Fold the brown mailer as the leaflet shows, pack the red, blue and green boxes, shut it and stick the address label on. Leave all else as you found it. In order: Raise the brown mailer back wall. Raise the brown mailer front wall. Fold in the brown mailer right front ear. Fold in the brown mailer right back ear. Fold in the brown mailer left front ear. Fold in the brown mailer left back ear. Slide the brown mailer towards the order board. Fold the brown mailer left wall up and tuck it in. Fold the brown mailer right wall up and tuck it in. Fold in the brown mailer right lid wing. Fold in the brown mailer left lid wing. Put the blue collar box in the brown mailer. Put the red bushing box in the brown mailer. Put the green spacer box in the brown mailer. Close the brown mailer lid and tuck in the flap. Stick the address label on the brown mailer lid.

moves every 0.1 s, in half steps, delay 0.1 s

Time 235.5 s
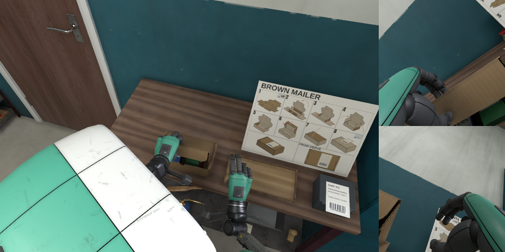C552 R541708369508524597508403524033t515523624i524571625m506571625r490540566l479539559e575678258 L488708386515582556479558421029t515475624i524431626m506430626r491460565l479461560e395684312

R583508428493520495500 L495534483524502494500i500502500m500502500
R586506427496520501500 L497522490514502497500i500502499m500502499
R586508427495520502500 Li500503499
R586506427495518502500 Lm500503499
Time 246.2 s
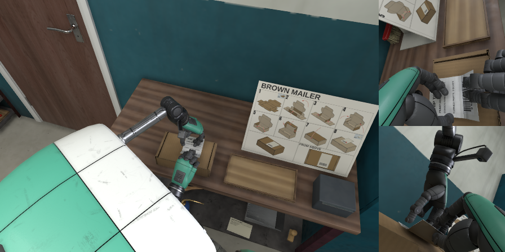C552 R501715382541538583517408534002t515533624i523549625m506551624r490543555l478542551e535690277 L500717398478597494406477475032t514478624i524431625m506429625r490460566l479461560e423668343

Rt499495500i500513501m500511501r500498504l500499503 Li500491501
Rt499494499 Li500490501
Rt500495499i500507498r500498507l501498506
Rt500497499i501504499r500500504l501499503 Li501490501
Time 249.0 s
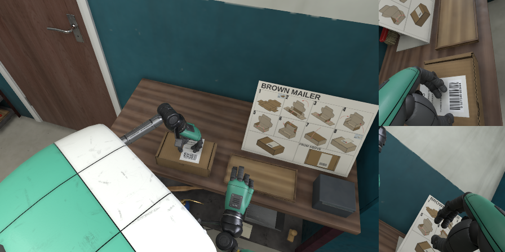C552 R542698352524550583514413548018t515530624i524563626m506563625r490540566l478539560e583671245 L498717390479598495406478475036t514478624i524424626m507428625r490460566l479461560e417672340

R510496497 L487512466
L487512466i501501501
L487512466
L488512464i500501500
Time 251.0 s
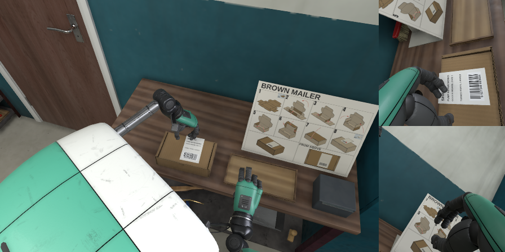C552 R545697351523551583514414549018t515530624i524563626m506563625r490540566l478539560e588664243 L492708400480598495406480472035t515478624i524426625m506428625r490460566l479461560e418667344

L391460478501488490500
L391460478501488490500
L391460478501488490500
L390460475501488490500
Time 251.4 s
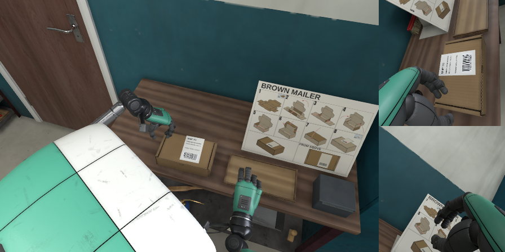C552 R544697351523551583514414549018t515530624i524563626m506563625r490540566l478539560e588664243 L470700396488599496408487463034t515478624i524428625m507428625r490460566l479461560e395667337

L413468482503490492500
L455482490
L488496498
hold
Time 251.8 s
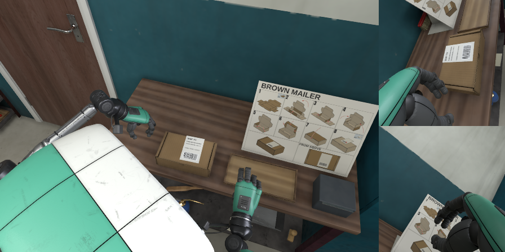C552 R544696351523550583513414549018t515530624i524563626m506563625r490540566l478539560e588664243 L456695393493600498409493458034t515478624i524429625m507428625r490460566l479461560e379662328

hold
hold
hold
hold
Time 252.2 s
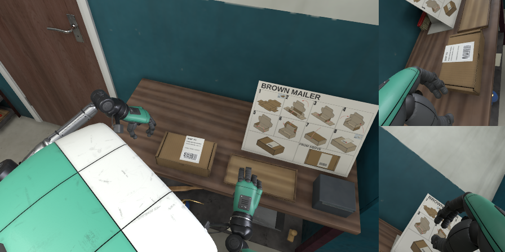C552 R544697351523551583514414549018t515530624i524563626m506563625r490540566l478539560e588664243 L456695393493600497410492458034t515478624i524428625m507428625r490460566l479461560e379662328

hold
L500500500
hold
hold
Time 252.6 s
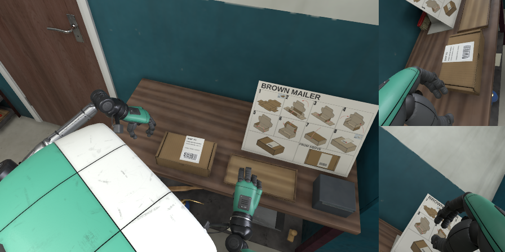C552 R544697351523551583514414549018t515530624i524563626m506563625r490540566l478539560e588664243 L456695393493600497410492458034t515478624i524428625m507428625r490460566l479461560e379662328

hold
R500498500
hold
hold
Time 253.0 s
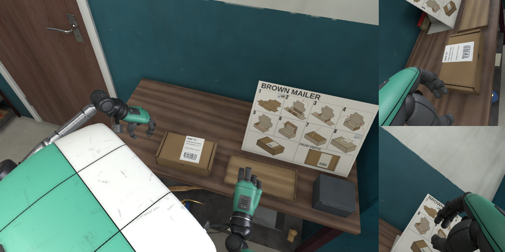C552 R544697351523551583514414549018t515530624i524563626m506563625r490540566l478539560e588664243 L456695393493600497410492458034t515478624i524429625m507428625r490460566l479461560e379662328

done
